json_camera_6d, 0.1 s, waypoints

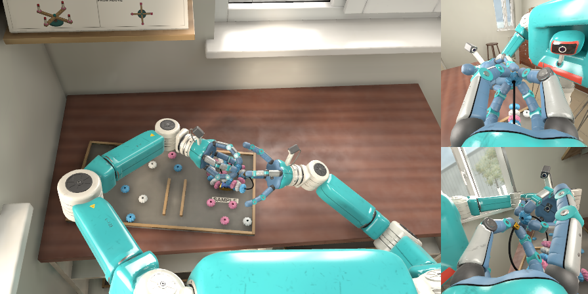R 69 70 1029, -90 -5 -44, -44 15 88, 6, tips 0 -9 123, 75 0 122, 0 10 123, -75 0 122. L 39 53 1030, 86 41 -30, -38 13 -92, 20, tips 0 16 123, 18 0 123, 0 -17 123, -16 0 122. Base. Camera 1080, 4 -57 -82
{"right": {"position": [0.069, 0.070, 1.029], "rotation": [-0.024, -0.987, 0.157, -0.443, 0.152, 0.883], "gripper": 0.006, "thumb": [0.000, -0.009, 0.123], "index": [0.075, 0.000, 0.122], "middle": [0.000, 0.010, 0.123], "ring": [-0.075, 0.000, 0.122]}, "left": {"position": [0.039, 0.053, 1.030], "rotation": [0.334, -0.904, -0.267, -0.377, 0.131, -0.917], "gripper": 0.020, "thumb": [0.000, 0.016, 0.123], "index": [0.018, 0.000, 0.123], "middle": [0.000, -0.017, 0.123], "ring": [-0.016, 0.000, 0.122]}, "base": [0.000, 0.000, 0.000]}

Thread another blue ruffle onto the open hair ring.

{"right": {"position": [0.069, 0.070, 1.029], "rotation": [-0.022, -0.988, 0.154, -0.441, 0.148, 0.885], "gripper": 0.000, "thumb": [0.000, -0.003, 0.119], "index": [0.075, 0.000, 0.122], "middle": [0.000, 0.001, 0.118], "ring": [-0.075, 0.000, 0.122]}, "left": {"position": [0.031, 0.050, 1.034], "rotation": [0.254, -0.939, -0.234, -0.462, 0.095, -0.882], "gripper": 0.006, "thumb": [0.000, 0.013, 0.121], "index": [0.011, 0.001, 0.121], "middle": [0.000, -0.011, 0.120], "ring": [-0.012, 0.000, 0.120]}, "base": [0.000, 0.000, 0.000]}
